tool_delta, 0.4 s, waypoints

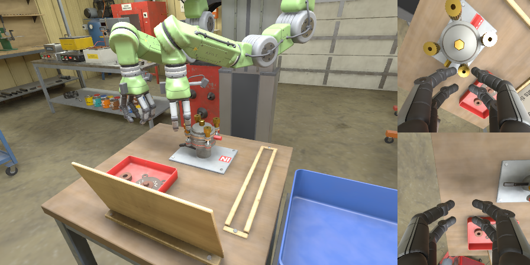R -221 304 699, 0 100 0, 89 0 -45, 32, tips 18 -24 146, 18 24 147, -18 24 146, -18 -24 147. L -70 295 617, 0 100 0, 14 0 -99, 26, tips 19 21 147, 18 -21 146, -18 -18 146, -18 18 146. Base. Camera 1251, -3 47 88, 100 5 0

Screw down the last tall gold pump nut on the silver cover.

R500500500500500500501t500500500i500500500m500500500r500500500 L507514500500500392499t499499499i500500500m500498501r500503501 B500500501
